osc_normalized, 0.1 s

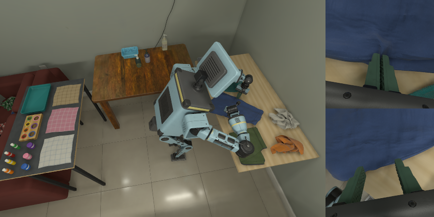R 441 -55 917, 34 38 -86, 76 -65 1, 50. L 609 144 842, -25 -23 -94, -67 74 0, 3. Base. Camera -211 -768 2207, 4 55 -83, 99 -14 -4

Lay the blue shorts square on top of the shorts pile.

[-0.046, 0.015, -0.035, 0.001, -0.008, -0.028, 0.09, 0.000, 0.000, 0.000, 0.000, 0.000, 0.000, 0.97, 0.000, 0.000, 0.000]
